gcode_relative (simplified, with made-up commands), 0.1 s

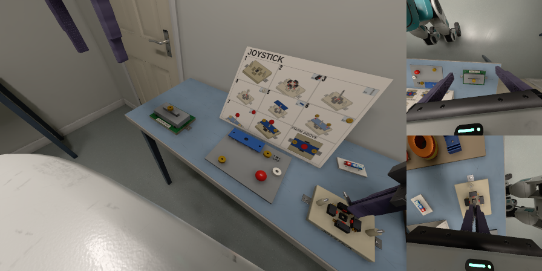R 386 -251 82, 2 3 -100, -87 50 0, 8. L 355 415 330, 0 0 -100, 0 100 0, 128. Base. Camera 140 35 444, 59 30 -75, 45 -89 0

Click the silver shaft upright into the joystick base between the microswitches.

T1 G91 G1 X-1.3 Y-1.5 Z-0.3 A4.2 B-2.5 C-1.0 S0.0
